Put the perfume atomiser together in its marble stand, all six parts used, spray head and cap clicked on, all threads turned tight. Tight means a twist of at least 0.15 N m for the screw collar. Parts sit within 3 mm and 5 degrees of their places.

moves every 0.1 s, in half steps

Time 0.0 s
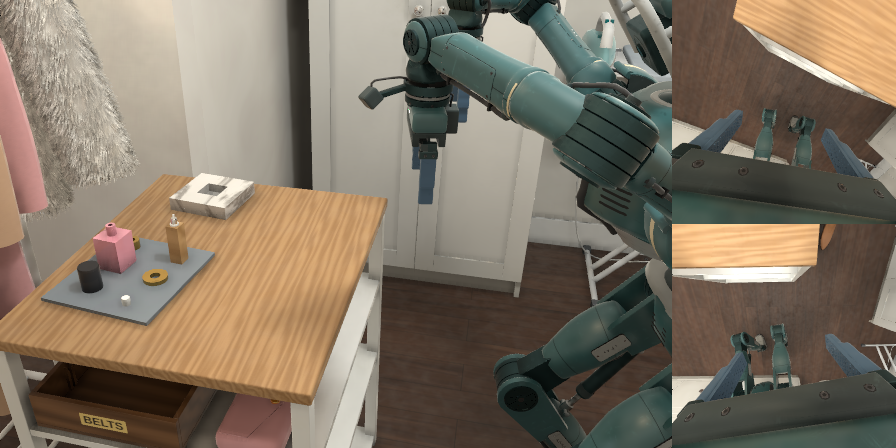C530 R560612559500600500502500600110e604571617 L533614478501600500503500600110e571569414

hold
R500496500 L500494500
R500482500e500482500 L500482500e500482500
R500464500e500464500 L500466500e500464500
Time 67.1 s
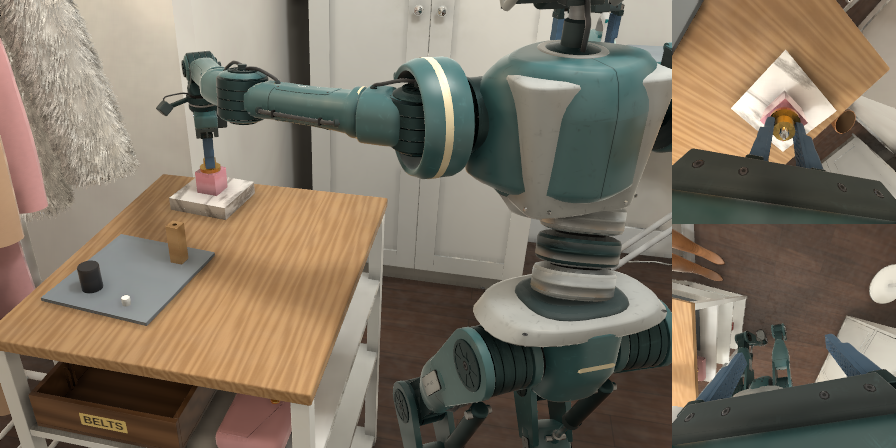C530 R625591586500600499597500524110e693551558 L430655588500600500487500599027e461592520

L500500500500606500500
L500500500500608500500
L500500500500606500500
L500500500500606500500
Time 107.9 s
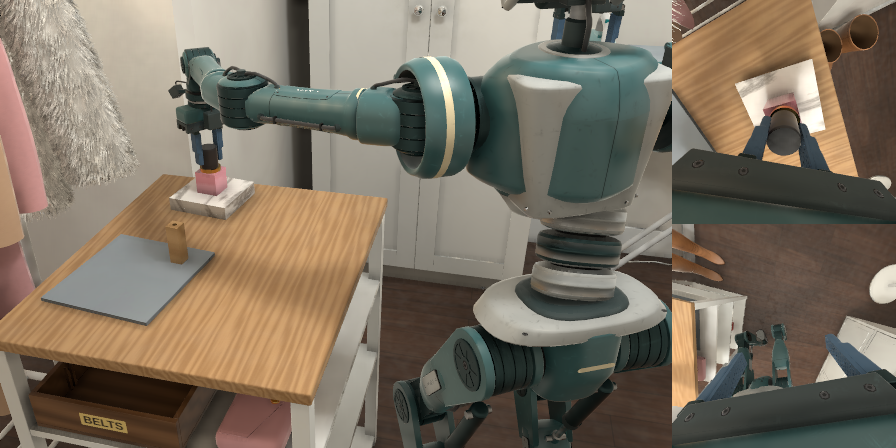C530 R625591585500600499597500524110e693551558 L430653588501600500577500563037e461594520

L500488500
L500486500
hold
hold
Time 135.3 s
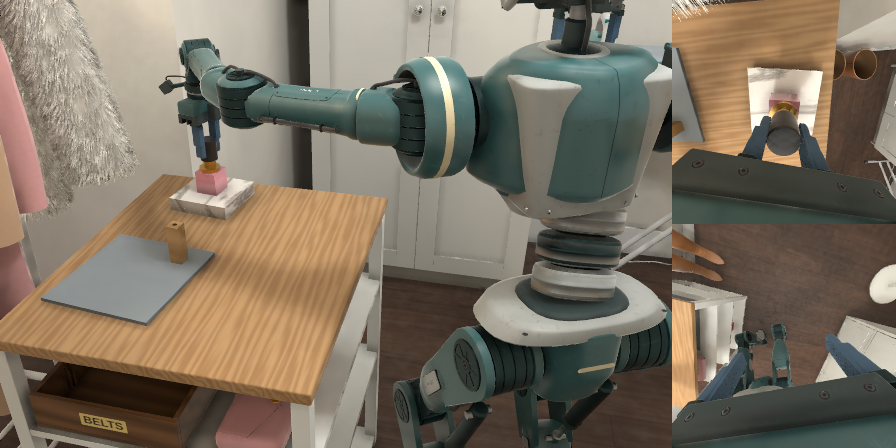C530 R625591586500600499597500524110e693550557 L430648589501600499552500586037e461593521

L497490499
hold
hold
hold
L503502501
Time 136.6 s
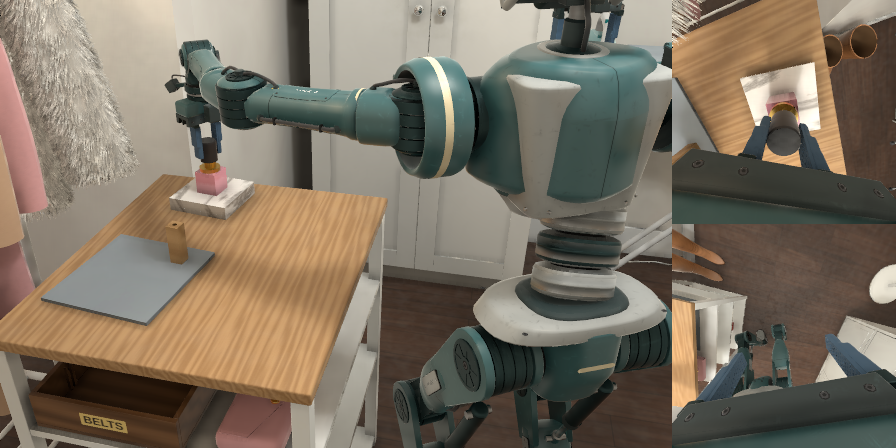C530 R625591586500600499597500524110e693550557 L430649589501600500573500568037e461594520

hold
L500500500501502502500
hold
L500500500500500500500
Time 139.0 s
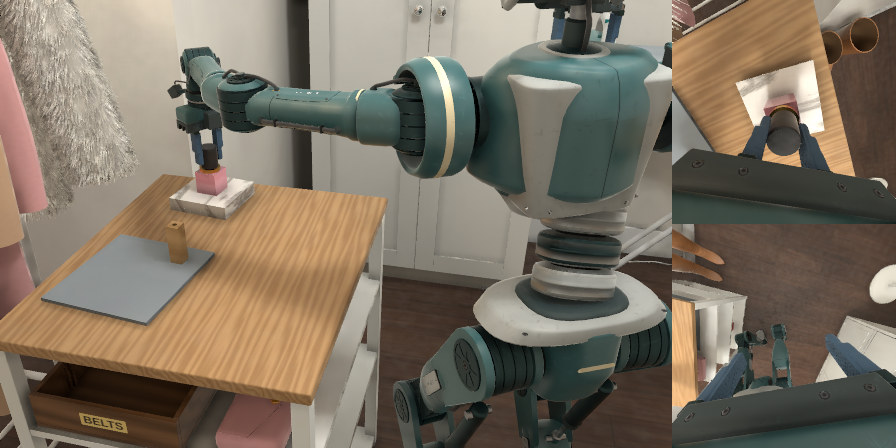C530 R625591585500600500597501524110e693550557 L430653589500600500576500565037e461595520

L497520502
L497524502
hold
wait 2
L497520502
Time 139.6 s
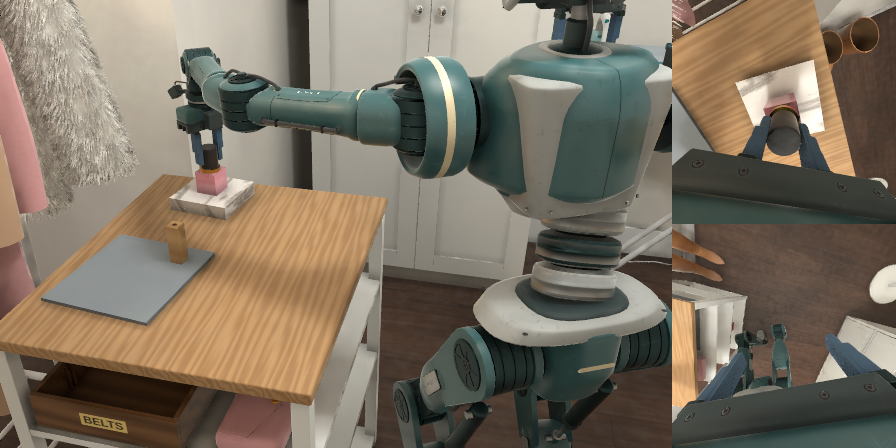C530 R626591585499600500597501524110e693550557 L430653588500600500576500565037e461595521

L497514502
L498510501
L498506501
L498504501
L498502501
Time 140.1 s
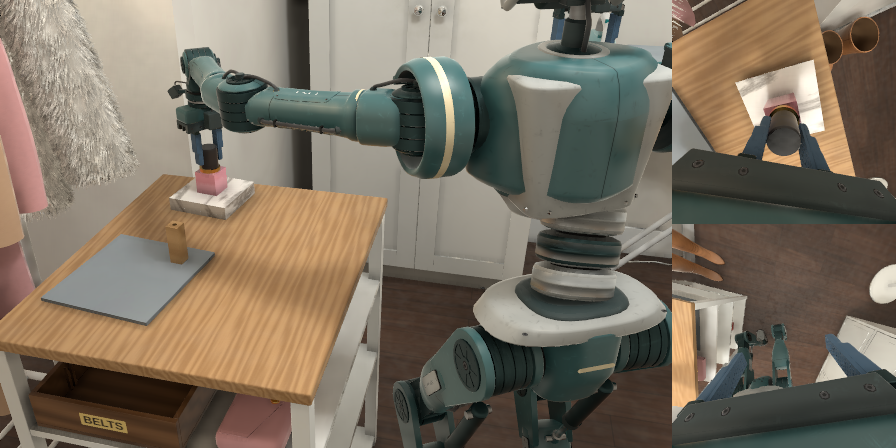C530 R625591586500600499597500524110e693550557 L430653588501600500576500565037e461595520

L498500501
L500498500
L500496500
hold
L500496500
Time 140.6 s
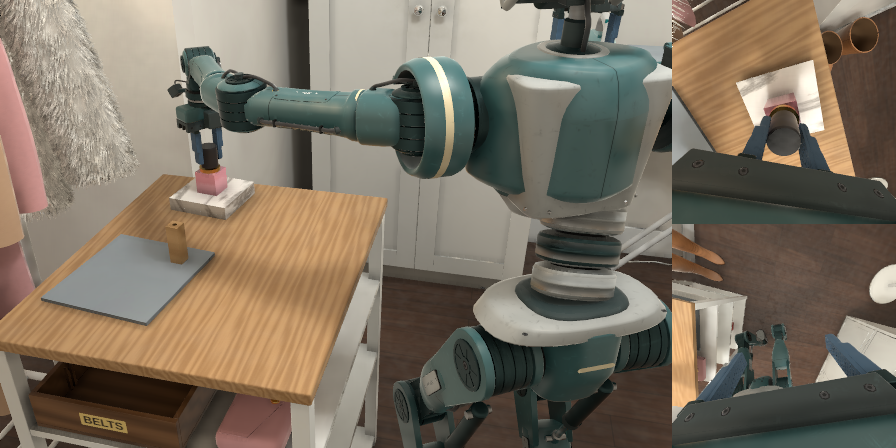C530 R625591586500600499597500524110e693550557 L430652589500600500576500565037e461595520

hold
L500496500
hold
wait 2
L500500500500500500509
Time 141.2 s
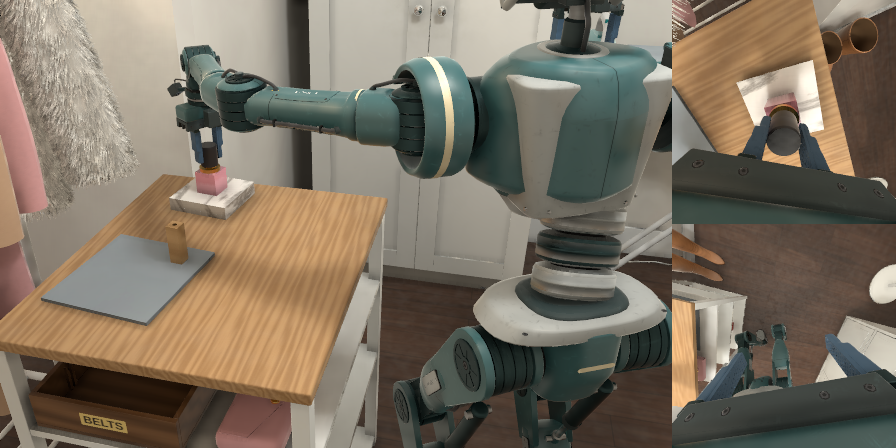C530 R625591586500600499597500524110e693550557 L430652588500600500576500565037e461595520

hold
L500498500500500500509
L501496502500500500509
L501494502500500500509
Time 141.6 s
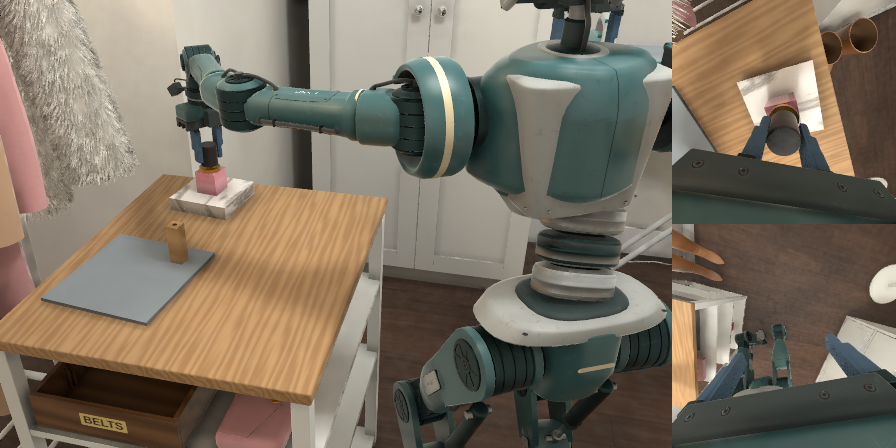C530 R625591586500600499597500524110e693550557 L430651589500600500576500565038e461594520

L500494500500500500509
L500492500500500500509
L500492500
L500496500500500500509
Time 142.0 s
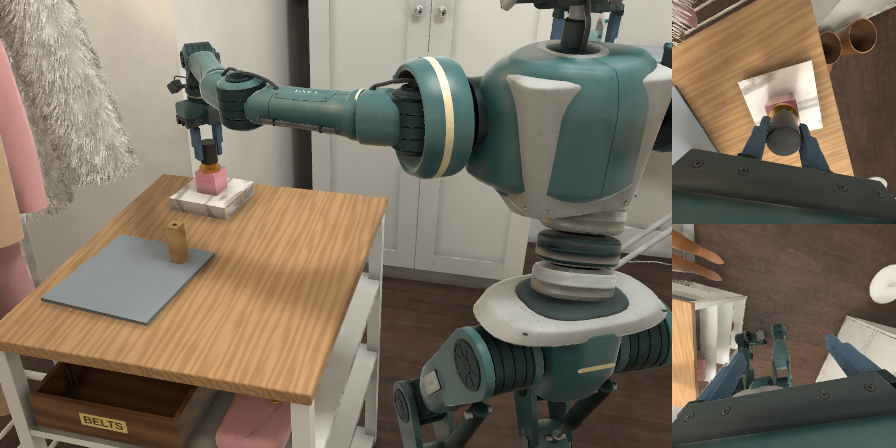C530 R625591586500600499597500524110e693550557 L430650589500600500576500565038e461594520

hold
L500500500
hold
L500498500500500500490
L500496500
L500490500500498500500
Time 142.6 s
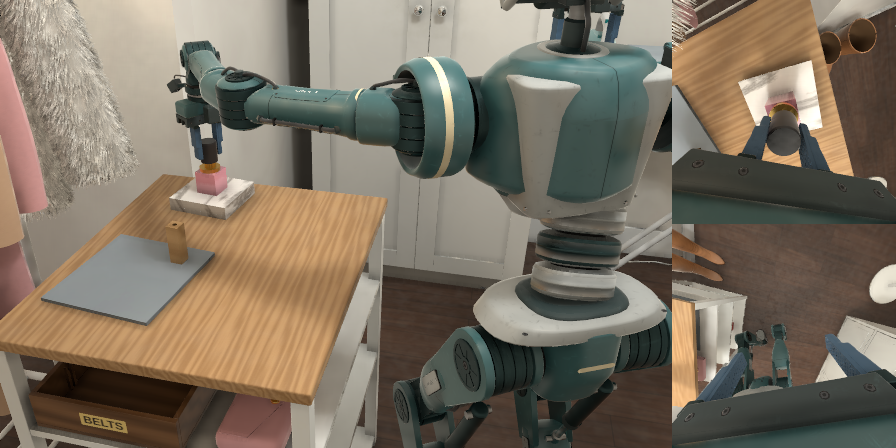C530 R625591586500600499597500524110e693550557 L430649589500600500576500565037e461594520

L500484500500488500500
L500480500500478500500
L500478500500472500500
L500476500500470500500
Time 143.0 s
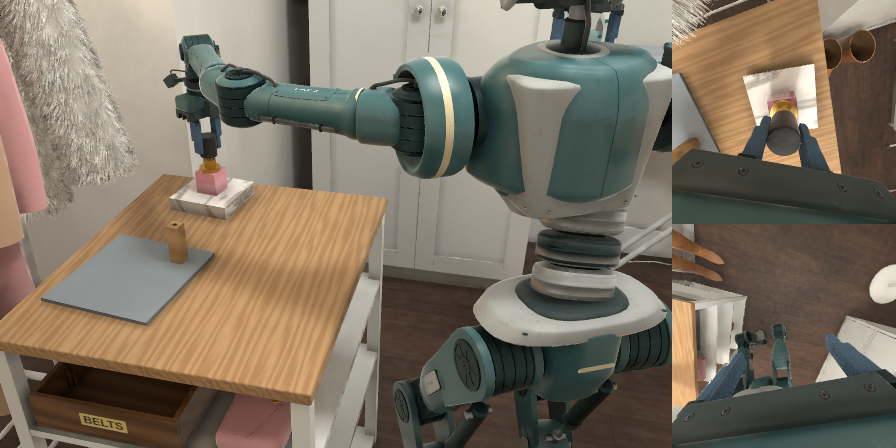C530 R625591586500600499597500524110e693550557 L430645589500600500567500575037e461592520

L500478500500468500500
L500482500500468500500
L500496500500478500500
L500508500500488500500
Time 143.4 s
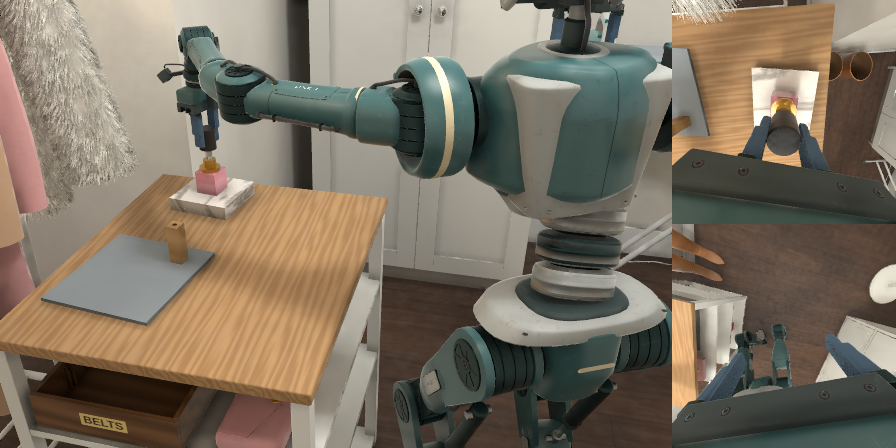C530 R625591586500600499597500524110e693550557 L430642589500600500550500587037e461591520

L500518500
L500522500
L500522500
L500516500
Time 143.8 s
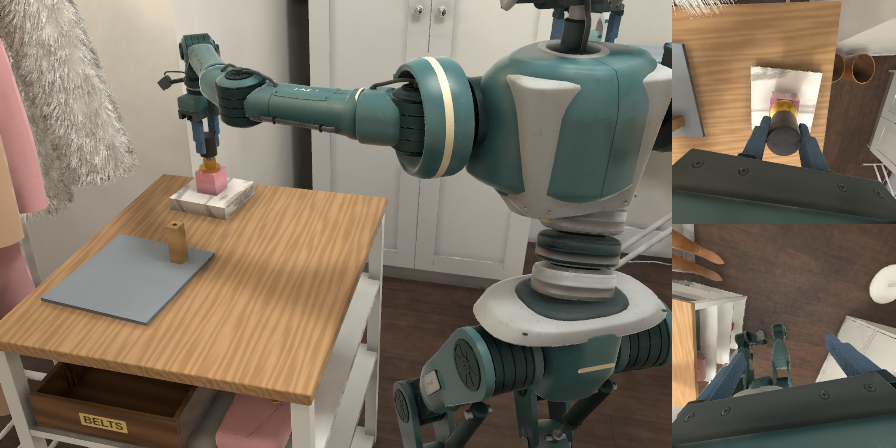C530 R625591586500600499597500524110e693550557 L430646589500600500548500588037e461593520

L500510500500504500500
L500508500500508500500
L500506500500514500500
L500506500500520500500
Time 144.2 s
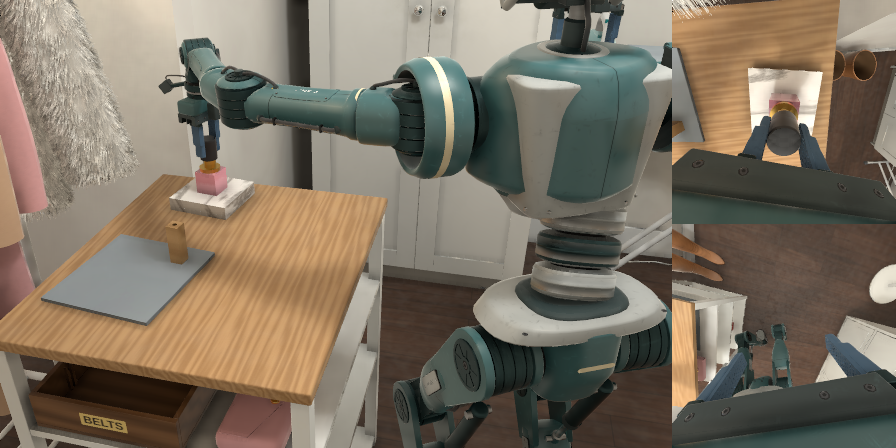C530 R625591586500600499597500524110e693550557 L430648589500600500553500585037e461593520

L500506500500524500500
L500506500500526500500
L500508500500524500500
L499510498500520500500
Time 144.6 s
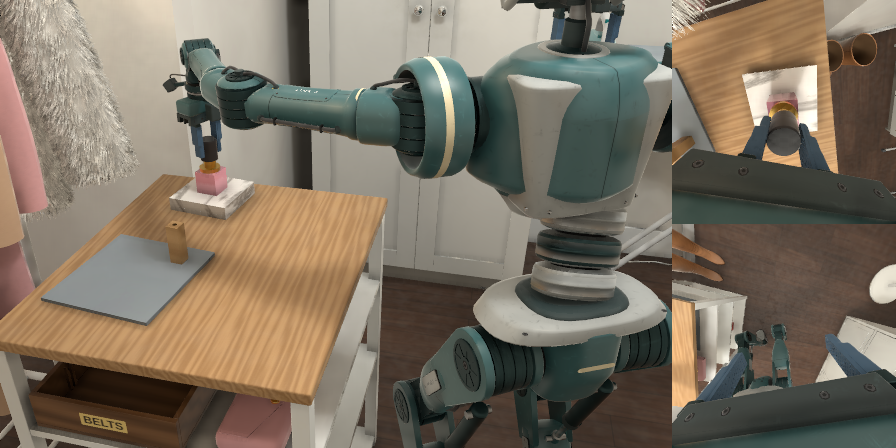C530 R625591585500600499597500524110e693550557 L430648589500600500567500575037e461594520

L499510498500512500500
L498504501
hold
hold
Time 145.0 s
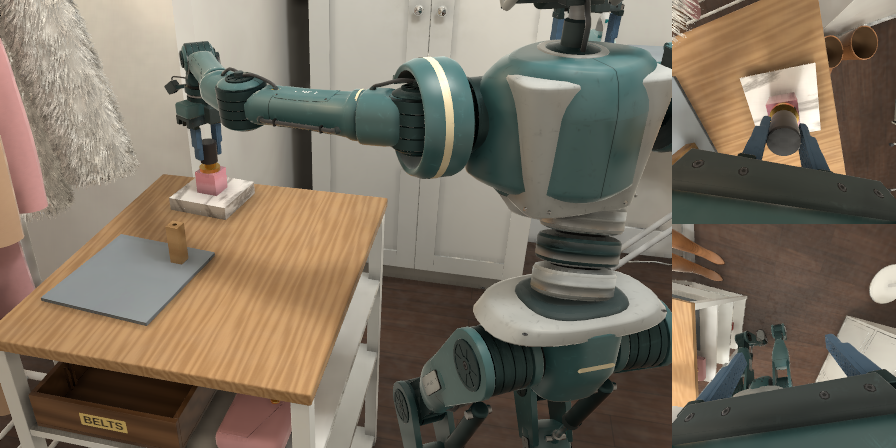C530 R625591586500600499597500524110e693550557 L430650589500600500570500571037e461594520

L500504500
L500506500
L500508500
L500508500
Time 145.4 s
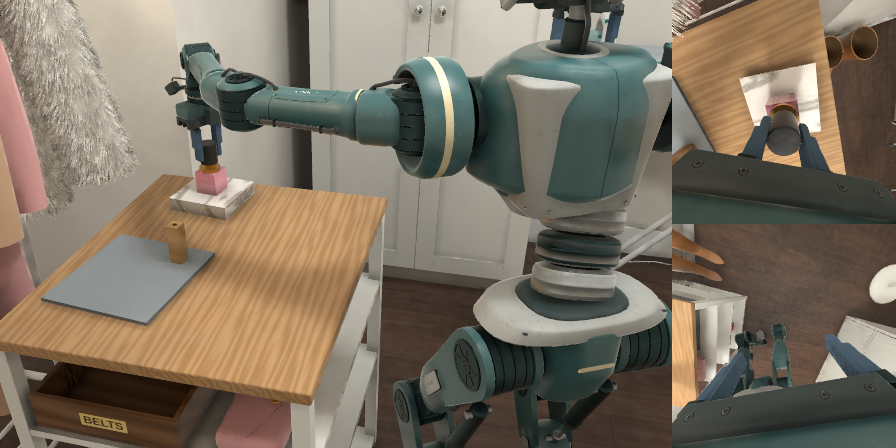C530 R625591586500600499597500524110e693550557 L430651589500600500570500571037e461594520

L500508500
L500506500
L500506500
hold
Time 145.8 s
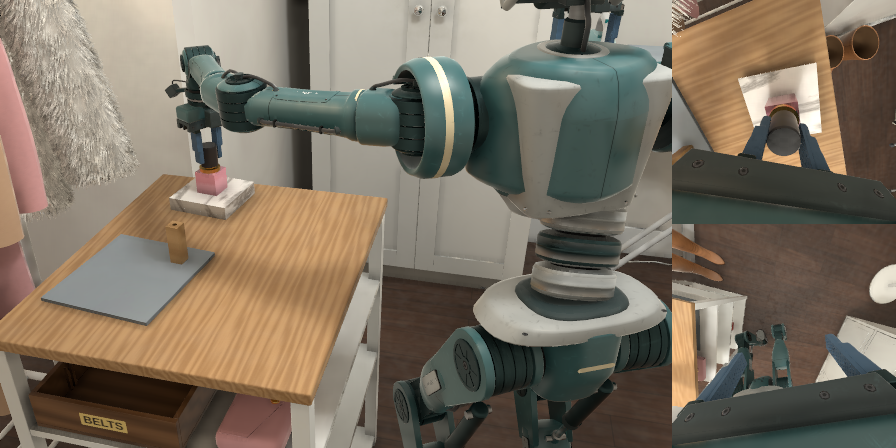C530 R625591586500600499597500524110e693550557 L430652589500600500570500571037e461595520

L500504500
L500504500
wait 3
L500506500
L498510501
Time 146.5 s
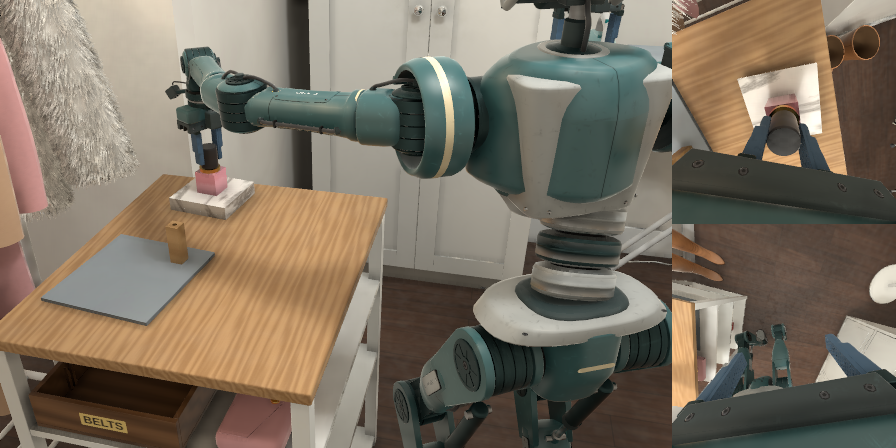C530 R625591586500600499597500524110e693550557 L430652589500600500570500571037e461595520

L498514501
L498518501
L498522501
L497524502
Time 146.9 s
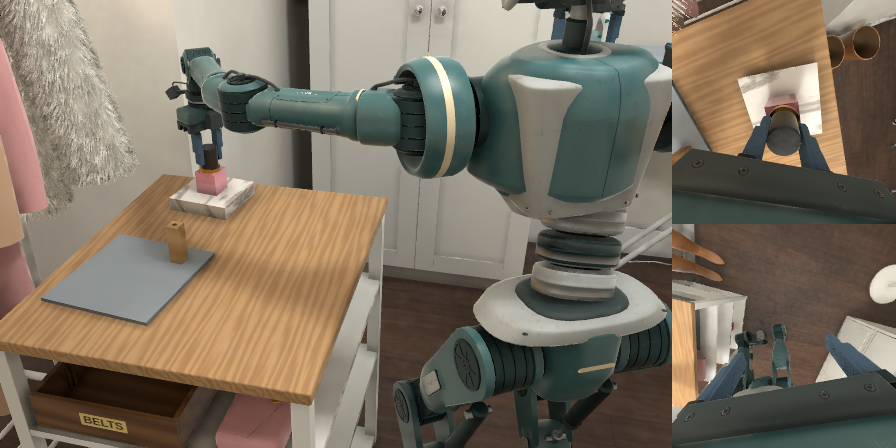C530 R625591585500600500597501524110e693550557 L430653588500600500570500571037e461595521

hold
hold
L497520502
L498516501
L498512501
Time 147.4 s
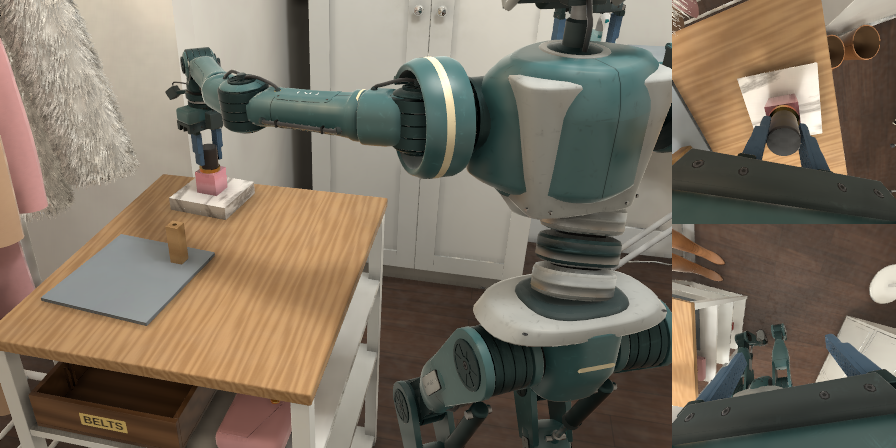C530 R625591585500600500597501524110e693550557 L430653588500600500570500571037e461595521

L498508501
L498504501
hold
L500502500
hold
